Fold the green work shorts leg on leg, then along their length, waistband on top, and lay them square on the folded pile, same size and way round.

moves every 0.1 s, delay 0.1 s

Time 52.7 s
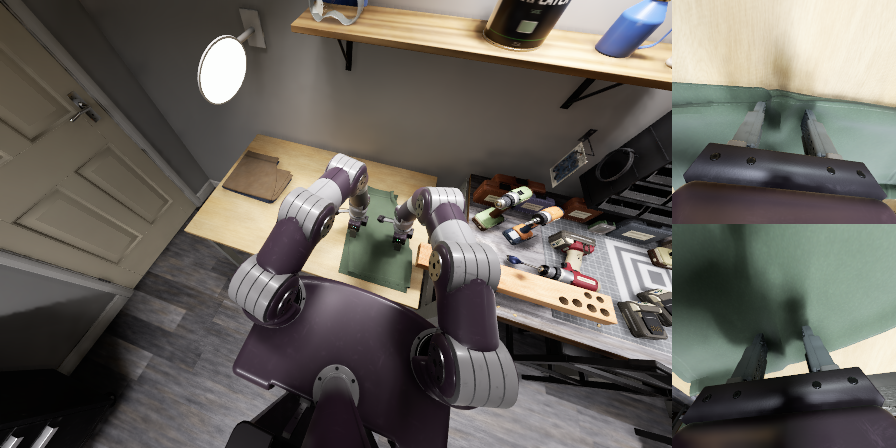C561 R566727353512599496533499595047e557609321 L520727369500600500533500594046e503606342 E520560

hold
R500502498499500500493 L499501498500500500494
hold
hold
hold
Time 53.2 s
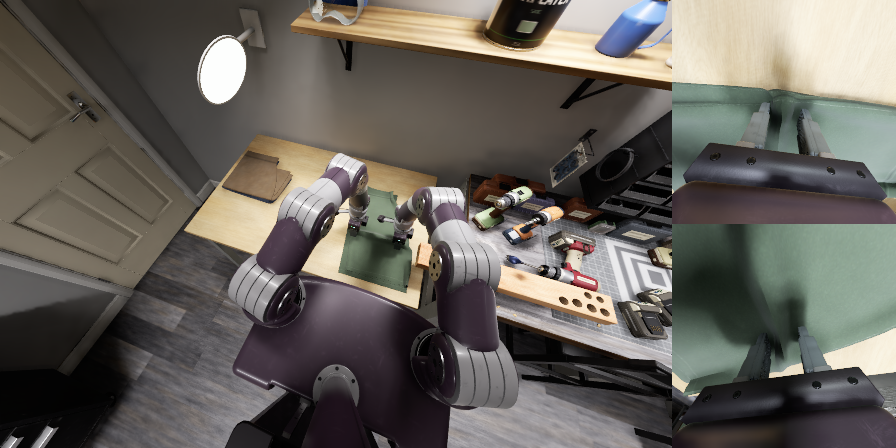C561 R566727353512599496533500595040e557609321 L520727369500600501533499594040e503606342 E520560

R500503497500500499494 L499501498499499501494
hold
R500503497499500500500
hold
R500503497499500500493 L499501499500500500494
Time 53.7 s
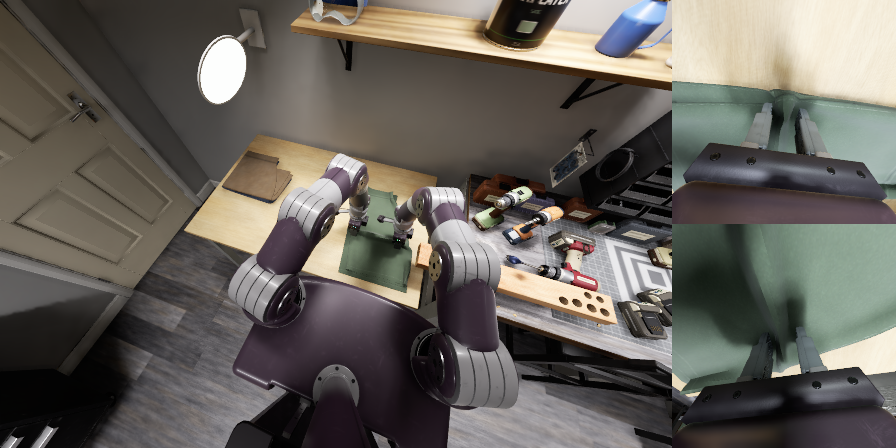C561 R566727353512599497533499595035e557609321 L520727369500600500532500595034e504606342 E520560

hold
L499501499500500500497
hold
R500503497499500500494 L499501499500500500496
hold
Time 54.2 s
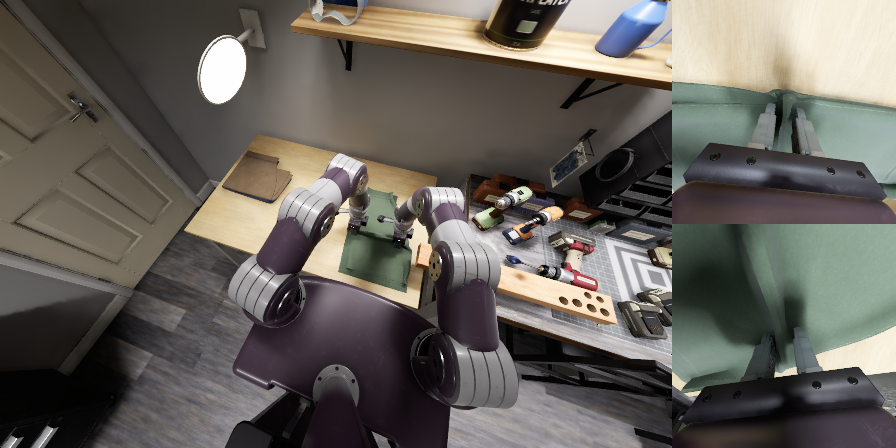C561 R566727353512599497532499595023e557609321 L519727369500600501532499595022e503606343 E520560

hold
hold
R500503497500500500492 L500501498499500500494
hold
L499501499500500500497
hold
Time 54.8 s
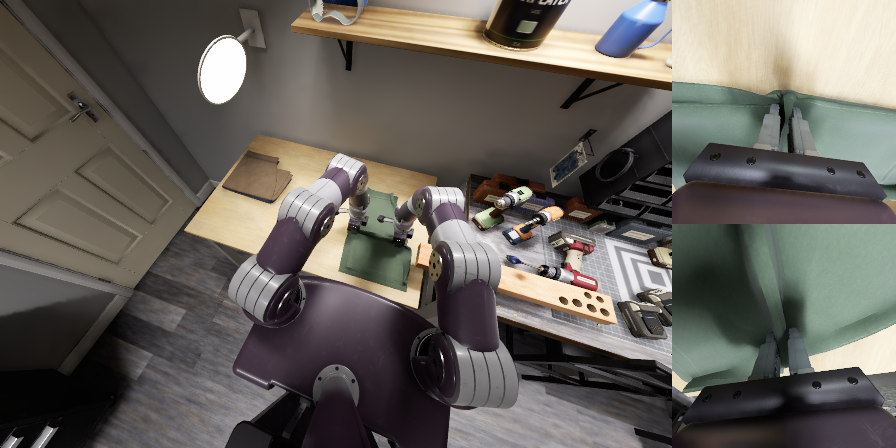C561 R566727353512599497532499595017e557608321 L520727369500600500533500595017e503607343 E520560

R501503497499500500492 L499501499500500501493
R501503497499500500492 L500501499500500501493
R501504497499500499495 L500502499500500500500
R501504497499500499495
hold
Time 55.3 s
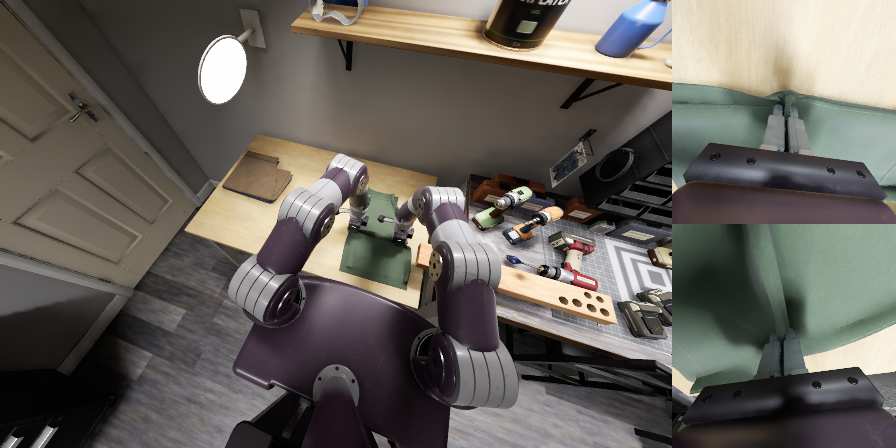C561 R566727353512599497532499595008e557608321 L520727369500600500533500595008e504606343 E520560

hold
hold
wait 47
R500499498 L499497499
R500494498 L499492500
R499490499 L499488500
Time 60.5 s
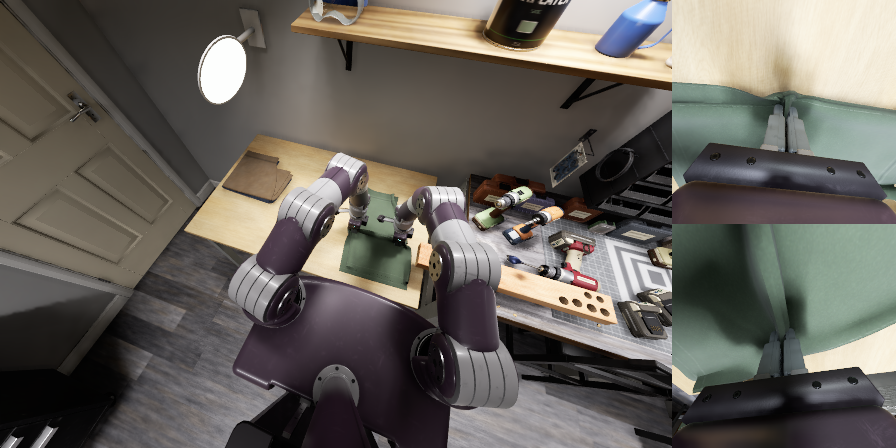C561 R566726353512599496532500595008e557608321 L519726368500600500533500595006e503606342 E520560

R499485499 L498485500
R498482500 L497483500
R498481500 L498481501
R498481501 L498480501
R497481501 L497481501
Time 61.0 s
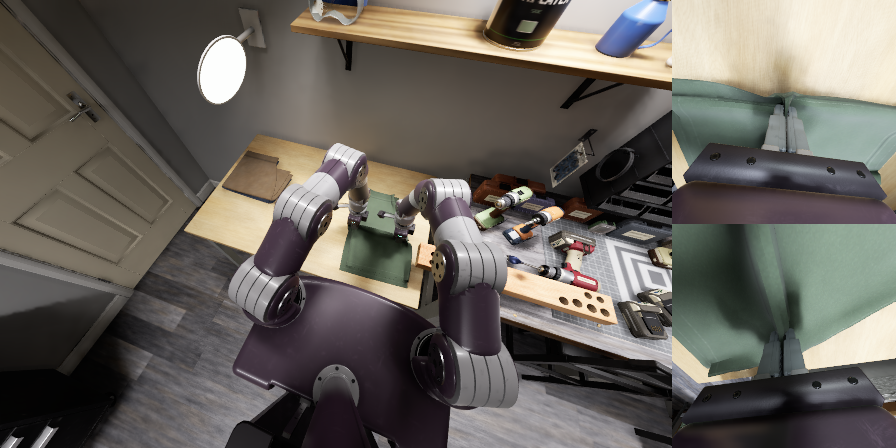C561 R565718353512599496532500595008e556601320 L519718369500600500533500595005e502598342 E520560

R497480502 L496481501
R497480501 L496480501
R496481501 L497480502
R496481501 L496482502
R497482502 L496483502
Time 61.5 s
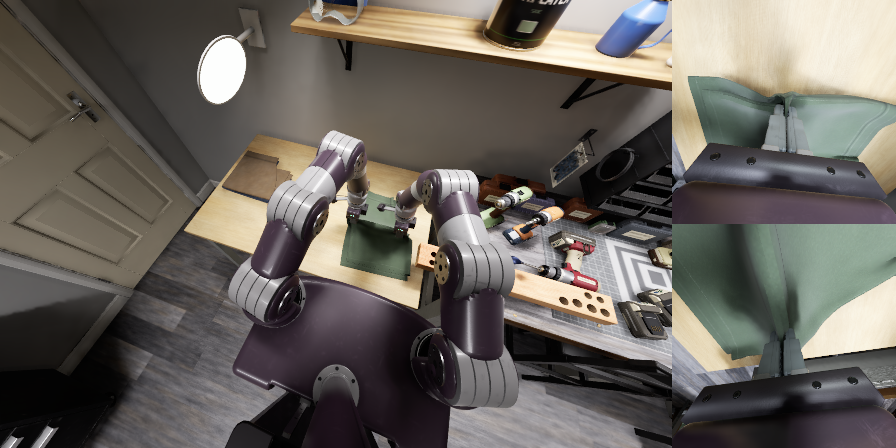C561 R563708354512599496532500595008e554592318 L517707370500600500533500595005e500589341 E520560

R497485502 L496485501
R497487501 L497487501
R498489500 L497489501
R499492500 L498493500
hold
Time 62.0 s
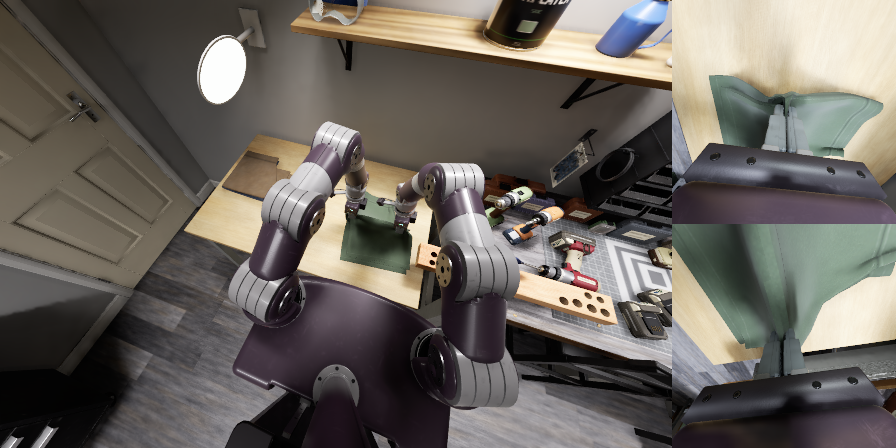C561 R562701356512599496532500595008e553587317 L515700372500600500533500595005e498583340 E520560

hold
L500499499
hold
L500498499
R500495499502500502500 L500495499501500500500
R501491499503500503500 L500491499502500499500
R502488500504500503500 L501488500502500499500
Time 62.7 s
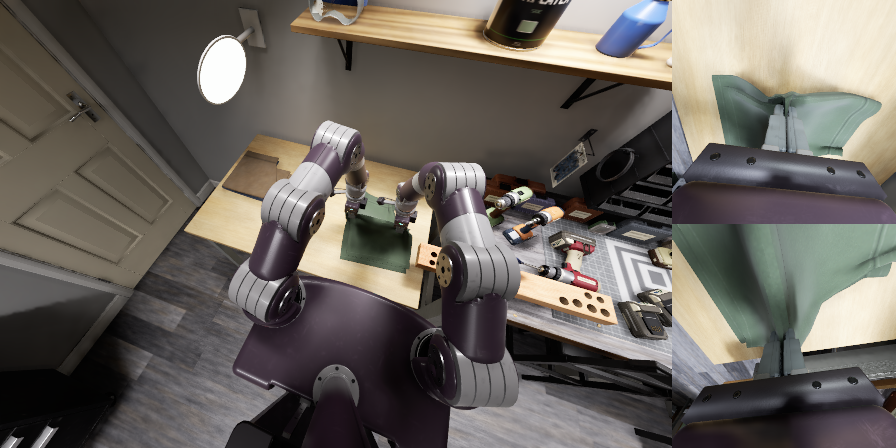C561 R562700355511599497532499595008e554585316 L515700371500600501533499595005e498582339 E520560

R502487500504500504500 L501486500502500499500
R501486501505500505500 L501485501503500499500
R501485501505500505500 L501485501503500499500
R502484501506500504500 L501484501504500498500
R502484502507500502500 L501484502505500497500
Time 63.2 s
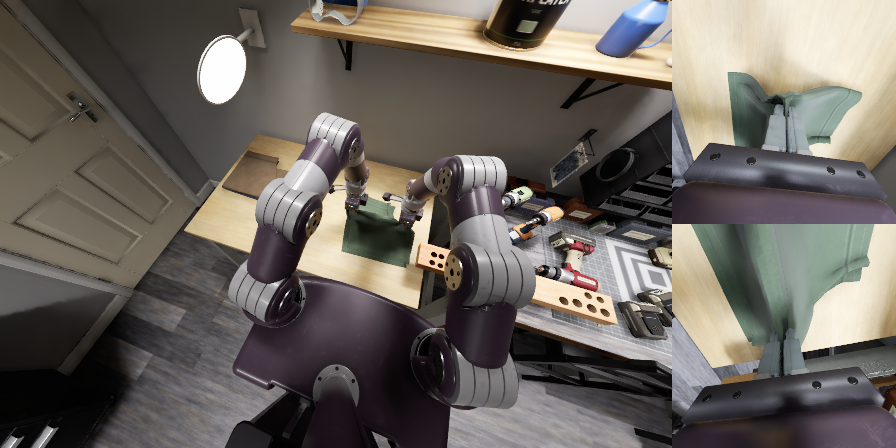C561 R563693356504600505532494594008e557578313 L516693372503600505532494594005e496576337 E520560

R502483503509500501500 L501483503507500496500
R502482503510499499500 L502482503509501496500
R503481504510499498500 L502481504510501495500
R503481505511500499500 L502481505510500495500
R503481505512500499500 L502482506510500495500
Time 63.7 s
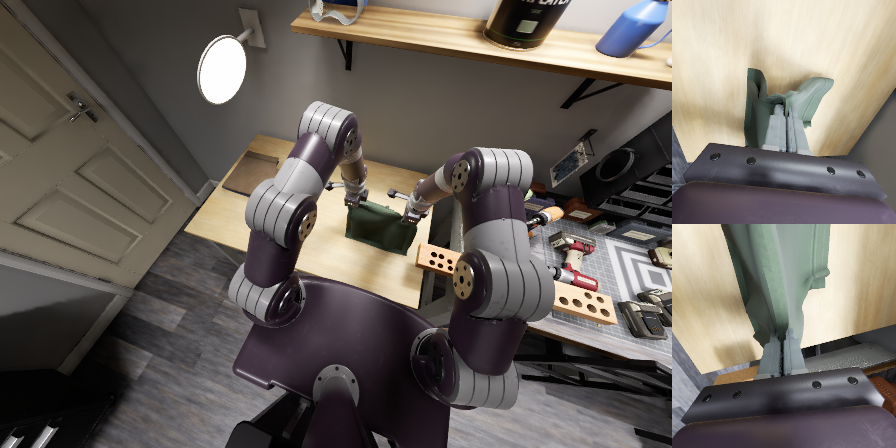C561 R564684359503598522531479593008e558569307 L517684375511598519532478592005e493567332 E520560

R504481506512499498500 L503481506511501495500
R504481507512499498500 L504481507511501494500
R504481507513499497500 L503481507512501494500
R504481507514499497500 L502481508513501495500
R505481508514499497500e501491495 L503481509513501495500e498496495
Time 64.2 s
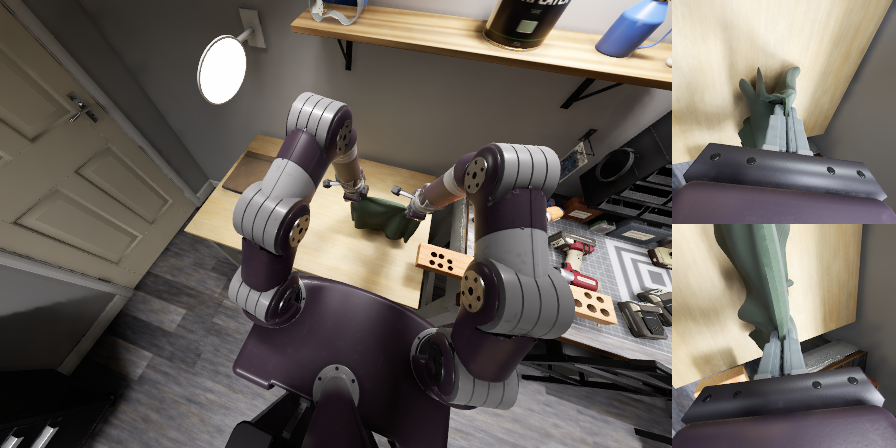C561 R566674363505590543529457586008e558562301 L519674379521590538530457585005e490561327 E520560

R505482509514499497500 L503482510513501494500
R505483510514499497500 L503483510513501494500
R504485510514499497500 L502485510513500495500
R505485510514500496500 L503484511513500495500
R505485510514500496500 L503486510513501495500
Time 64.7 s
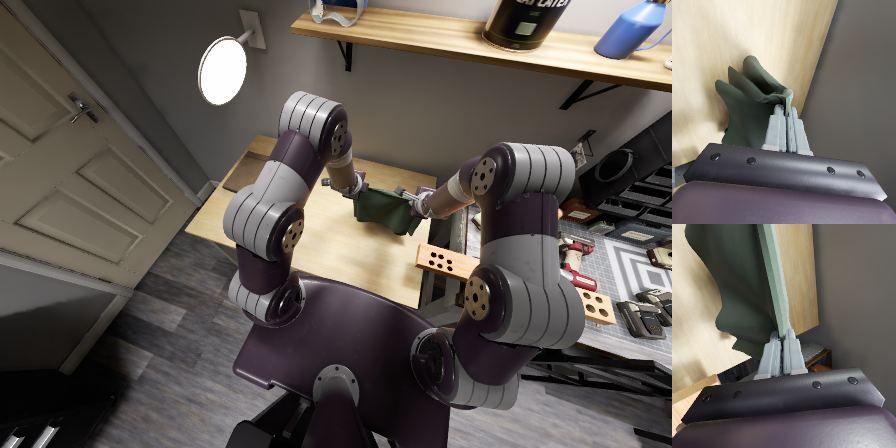C561 R568666368508576565524435572007e559560299 L522666384531576558525435572005e489559324 E520560

R505486510514499496500 L503487511514501495500
R505488510514499496500 L503488511514501495500
R505490510514499496500 L503489511513500495500
R504491511513499496500 L502491511513500495500
R504492510513500496500 L502492511513500495500
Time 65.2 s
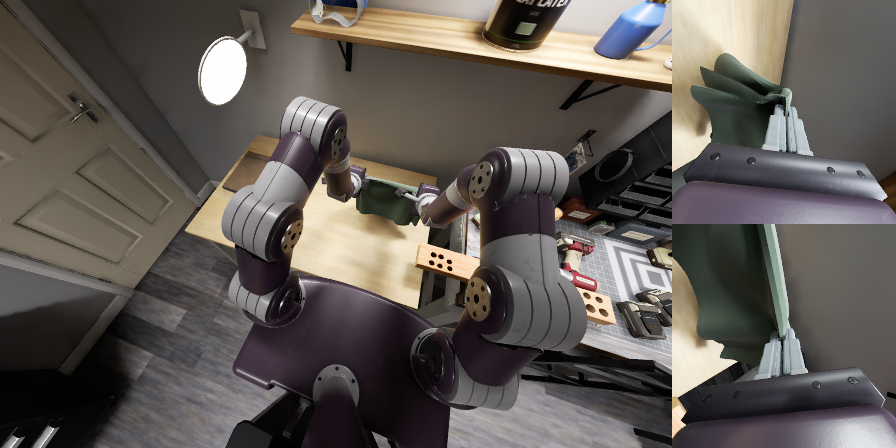C561 R570659374512556582518418554007e559563300 L524659390539557573519418554005e489562325 E520560

R504493509513500496500 L502493510512500496500
R504493509512500496500 L502494510512500496500
R504494509511500496500 L502495509512500496500
R504495508511500497500 L502495508511500496500
R504496507510500497500 L502496508510500497500
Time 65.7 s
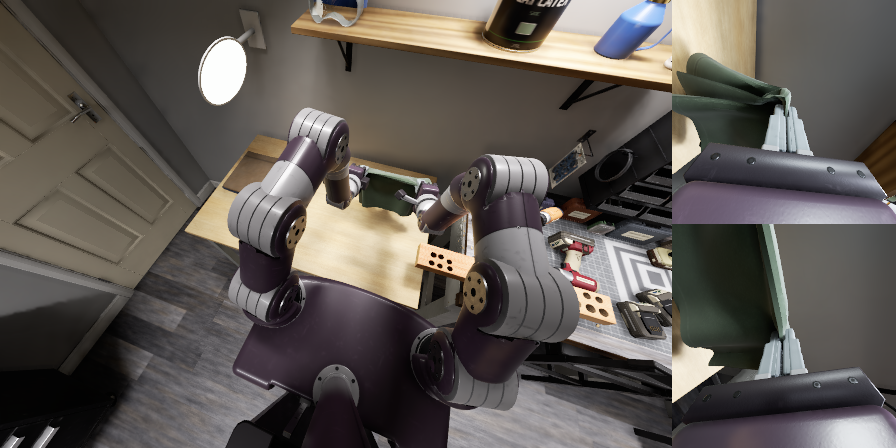C561 R572656380514536592512407535007e560569303 L526656396543536583512407534005e490569329 E520560

R504496507509500497500 L502496508509500497500
R503497506508500497500 L501497507508500497500
R503498505507500497500 L500497506507499497500
R502499502505500498500 L500498503
L499499500502500500500
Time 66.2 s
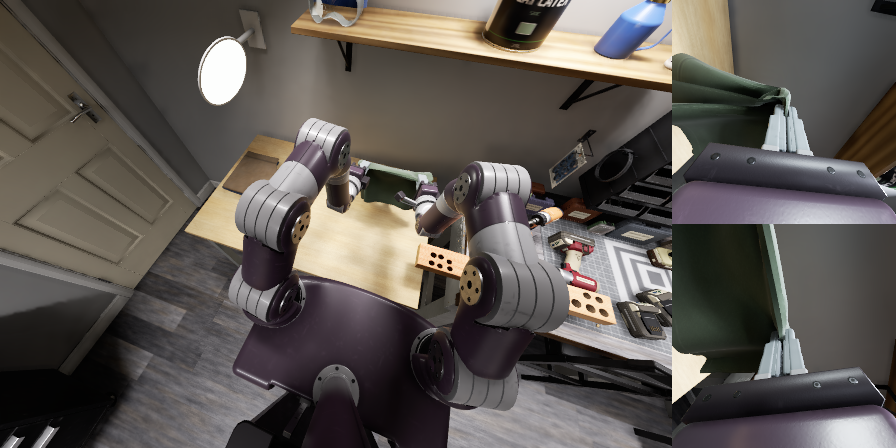C561 R573655384515521597507402520007e561576306 L527654400545520587507402520005e491576332 E520560

L499500499
hold
hold
hold
hold
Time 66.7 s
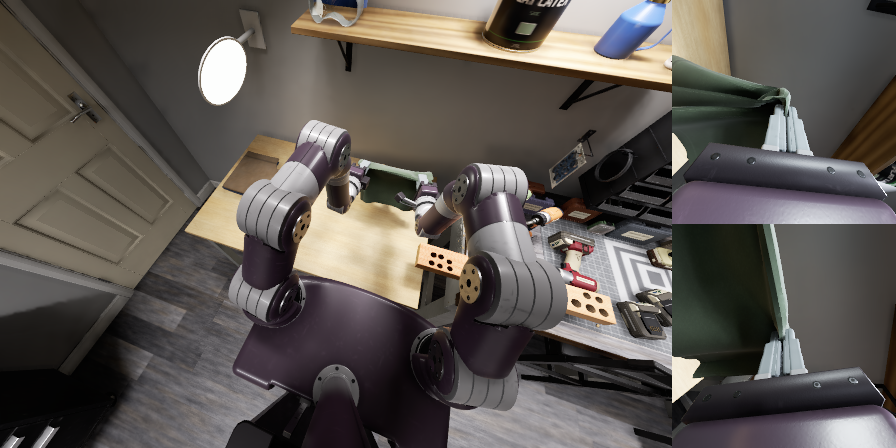C561 R573654384515519597506402518007e561577307 L527654400546519587507402518005e492577332 E520560

B500502500
B500507500
B499514500
R498499500 B499521500
B499528500
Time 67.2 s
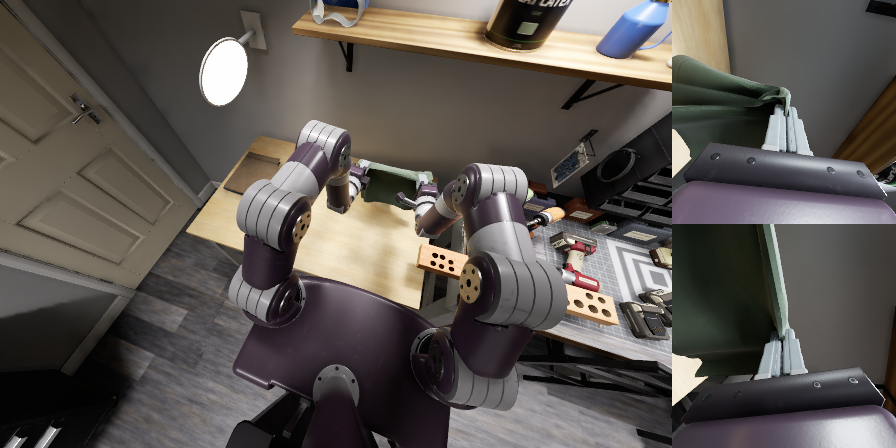C561 R573655385515519597506402518007e560577307 L527654400546519587507402518005e490577333 E520560

B499535499
B499540499
B499546500
B498551500
B498556499
